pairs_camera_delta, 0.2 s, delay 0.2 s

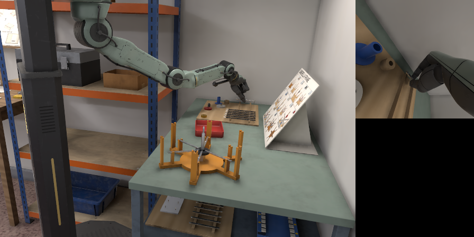R 381 -114 1705, 48 84 25, 29 -42 86, 0, tips 19 47 148, 22 67 150, 8 53 78, -13 50 70. Base. Camera 470, 3 -95 -32

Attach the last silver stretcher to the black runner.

position x=+1 y=-20 z=-7 thumb thumb_x=+2 thumb_y=+11 thumb_z=-4 index index_x=+2 index_y=-10 index_z=-4 middle middle_x=+0 middle_y=+0 middle_z=-1 ring ring_x=+0 ring_y=+2 ring_z=-4 | base forward=+0 left=+0 turn_left=+0.0
